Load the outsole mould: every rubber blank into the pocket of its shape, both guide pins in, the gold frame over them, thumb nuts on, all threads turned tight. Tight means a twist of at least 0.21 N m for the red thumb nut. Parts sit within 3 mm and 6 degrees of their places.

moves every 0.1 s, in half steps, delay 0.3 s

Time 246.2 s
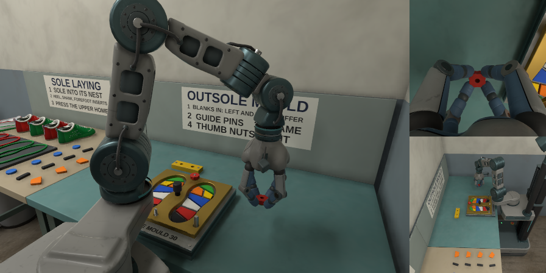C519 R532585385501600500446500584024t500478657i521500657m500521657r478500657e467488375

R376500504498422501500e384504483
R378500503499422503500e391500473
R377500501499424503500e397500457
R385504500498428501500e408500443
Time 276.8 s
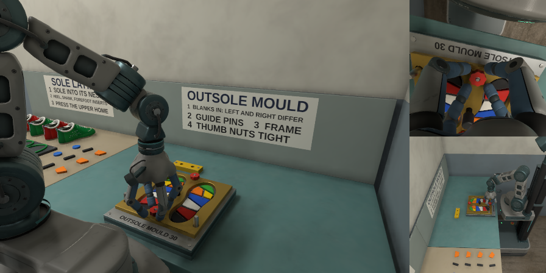C519 R468594386500600500440500580039t500471657i529500658m500529657r471500657e419487352

R500500500500408500500
R500500500500438500500t500512500i488500500m500489500r511500500
R500500500500470500500
R500500500t500507500i496500500m500496500r508500500
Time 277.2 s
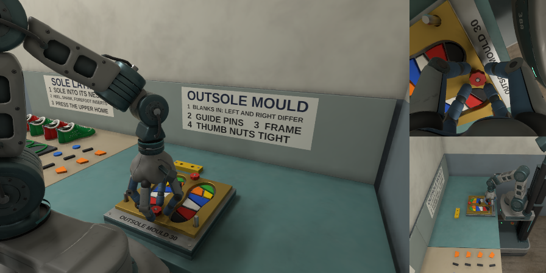C519 R468594386500600500400500508039t500471657i529500658m500529657r471500657e419487352

Rt500503497i494500496m500494496r505500497
Rt500508494i485500491m500484491r513500492
Rt500509494i484500491r514500492
R500498500500518500500t500509496i486500493
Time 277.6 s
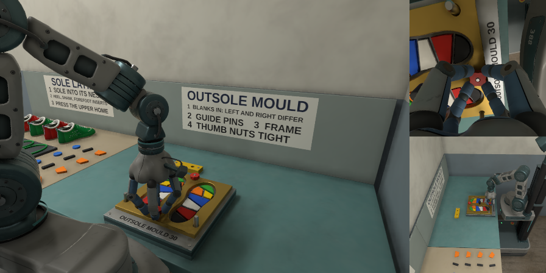C519 R468594385500600500401500487027t500478658i523500658m500523658r477500658e420487352

R500498500500546500500r513500494
R500498500500578500500
R500498500500604500500t500509496i485500493m500485493r514500493
R500498500500616500500t500511495i483500492m500483492r516500492
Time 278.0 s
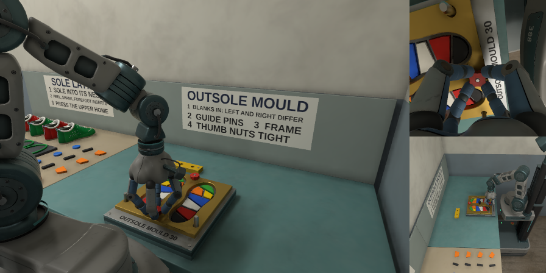C519 R468594385500600500400500497025t500478656i521500657m500522657r478500656e420488352

R500498500500620500500t500512494i481500490m500481490r518500490
R502498499500622500500t500513494i480500489m500479489r519500490
R502498499500622500500
R500498500500622500500
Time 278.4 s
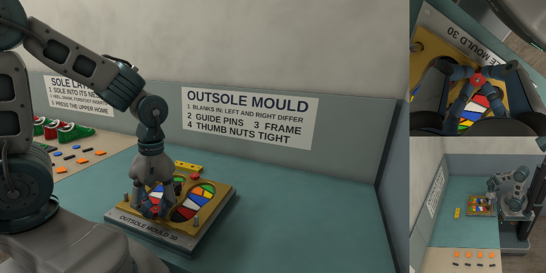C519 R468594385500600500426500567024t500478656i521500657m500522657r478500656e419487354

R502498499498622501500e503498497
R502498499498622501500
R502498499500622500500
R502498499500622500500e497500497
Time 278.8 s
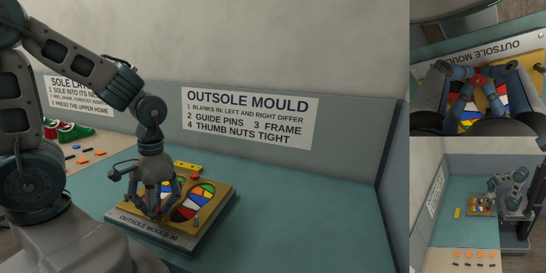C519 R468594385500600500506500600024t500479656i521500657m500521657r478500656e417487356

R502498499500622500500
R501498497500622500500e501500497
R502498499498622501500
R499498498500620500500e501500497
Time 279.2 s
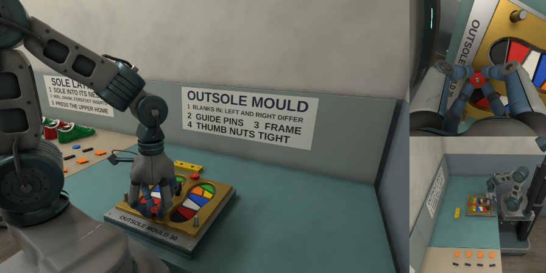C519 R468594386500600500582500557024t500479656i521500657m500521657r478500656e418487356

R500498500500622500500
R499498498500622500500e500500496
R500498500500622500500
R499498498500622500500e499500498
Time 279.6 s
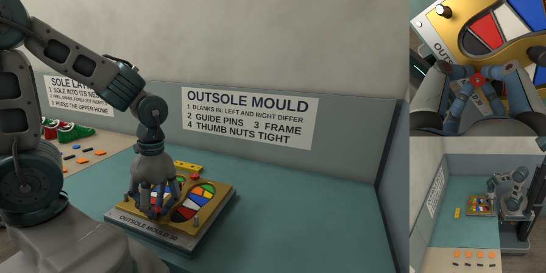C519 R468594386500600500596500472024t500479656i521500656m500521657r478500656e418487356

R500498500500622500500
R499498498500622500500e497500499
R500498500500624500500
R499498498500614500500e499500498
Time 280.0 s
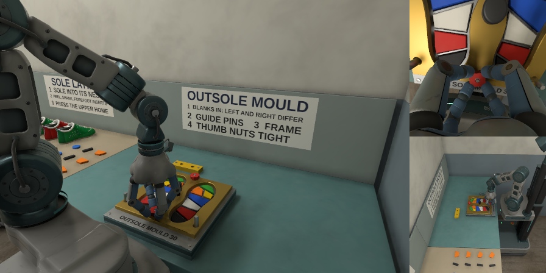C519 R468594386500600500538500407024t500479656i521500656m500521657r478500656e418487356

R500498500500596500500
R499498498500568500500
R500498500500536500500
hold
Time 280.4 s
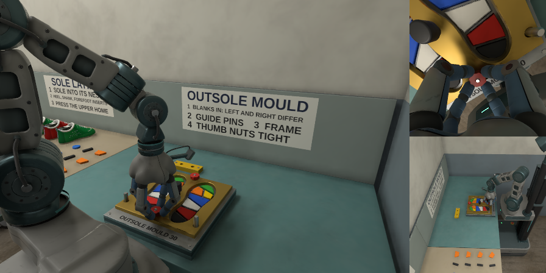C519 R468594385500600500458500409025t500478657i522500657m500522657r478500656e418487356

Rt500513494i479499490r520499490
Ri479499490r521499490
Rt500507497i489499495m500489495r511499495
Rt500501500i500500499m500500499r500500499
Rt500498500i502500500m500502500r498500500
Rt500496500i504500500m500504500r496500500
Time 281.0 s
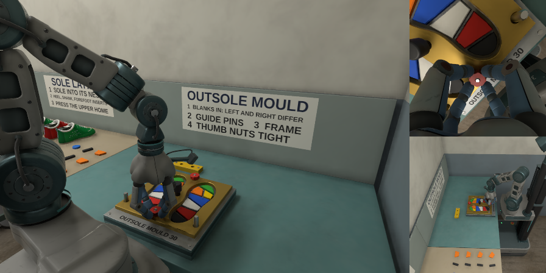C519 R468594385500600500441500420026t500478657i522500657m500522657r477500657e417487356

Rt500493500i507500500m500507500r493500500
Rt500493500i507500500m500507500
Rt500496500i505500500m500505500
Rm500502500
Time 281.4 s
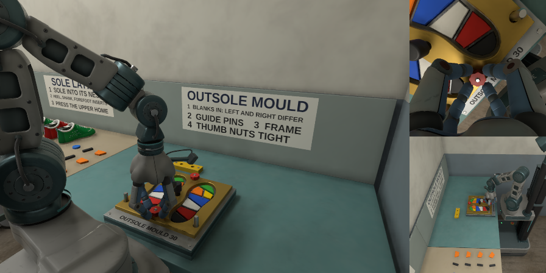C519 R468594385500600500439500421033t500474657i526500657m500526657r474500657e417487356

R502498499
R502492499
R500484500
R500478500
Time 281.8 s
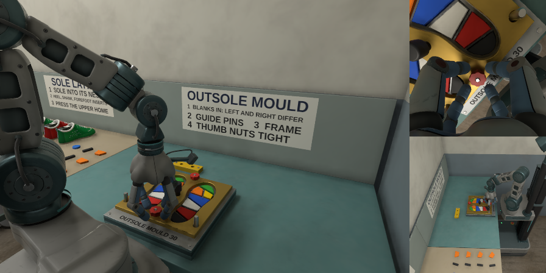C519 R468594385500600500438500421044t500469657i531500657m500532657r469500657e417487356

R500470500t500487500i512500500m500512500r487500500
R500460500i513500500m500513500
R500442500
R500420500r495500500
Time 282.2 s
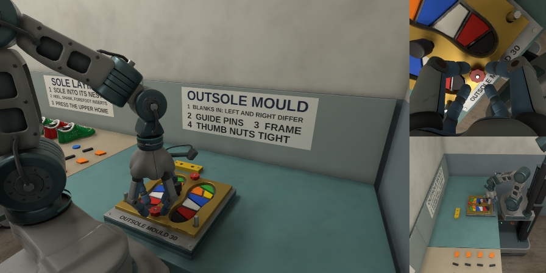C519 R468590385500600500438500421045t500468657i532500657m500532657r468500657e415487355

R500416500
R500432500
R502458499
R503482501
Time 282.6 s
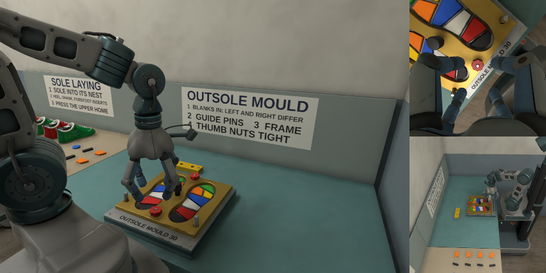C519 R468576385501600501438501421069t500456657i544500657m500544657r456500657e409487352

hold
hold
hold
R508498516500496500500t500511500i489500500m500488500r511500500
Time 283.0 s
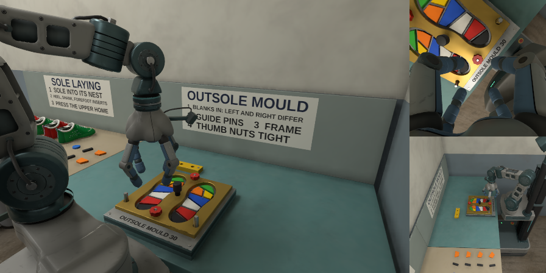C519 R468569385500600500438500421070t500456657i544500657m500544657r456500657e406488351

R519496537500490500500
R535496566498482501500t500511500i488500500m500488500r511500500
R545496589500474500500t500502499i496500499m500496499r503500499
R552498604500470500500t500507498i489500497m500489497r510500497
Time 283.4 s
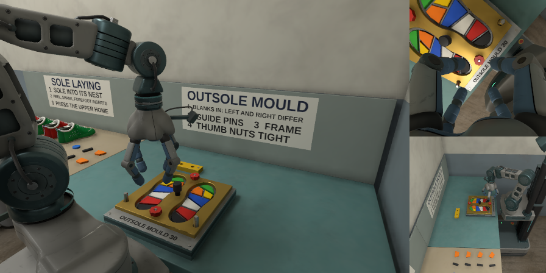C519 R469568388500600500440500420059t500461657i540500657m500539658r460500657e407488351

R556502607502470499500t500502500i497500499m500497499r502500500
R556506607503470501500t500507499i490500497m500490497r510500498
R551514602503470501500t500499502i503500502m500503502r499500502
R545534587502474499500t500503499i496500499m500495499r504500499e561526566
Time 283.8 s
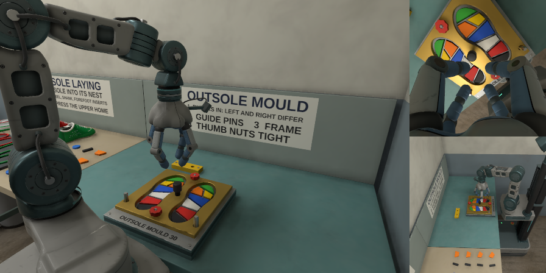C519 R479568407500600499456499410039t500470656i529500656m500528656r470500656e422487361

R536556569502480499500t500497501i505500502m500505502r496500502e550528556
R522570543504488498500
R513576523504492498500
R503566507
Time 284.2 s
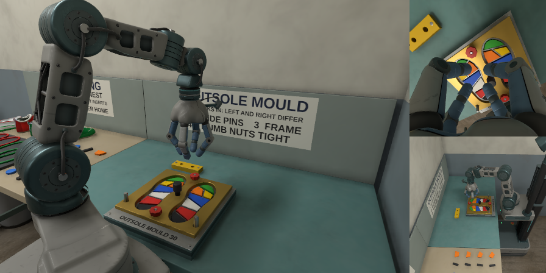C519 R489573427499600498475498403034t500473656i526500656m500525656r473500656e438490377

R501548502
R502526499
hold
hold
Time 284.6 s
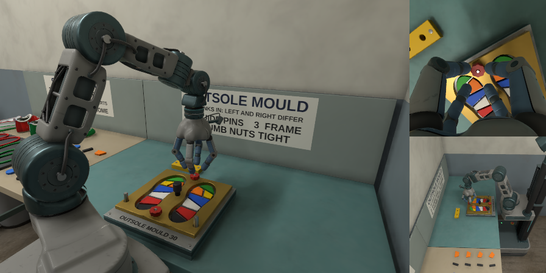C519 R491587432500600499480499402041t500470657i530500657m500530657r470500657e444494384

hold
R500506500500540500500
R499514498500574500500
R499518498500556500500
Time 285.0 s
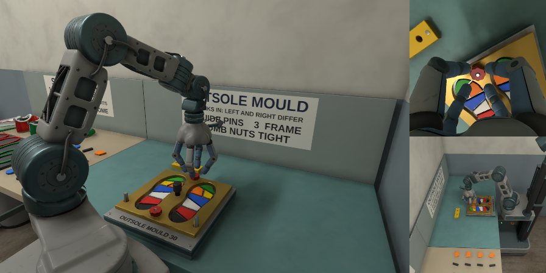C519 R491589432500600500480500402041t500470657i530500657m500530657r470500657e445494385

R500518500t500506500i495500500m500495500r506500500
R500516500500504500500t500512500i489500500m500489500r512500500
R500512500i489500500m500488500r512500500
Rt500502499i497500499m500497499r504500499
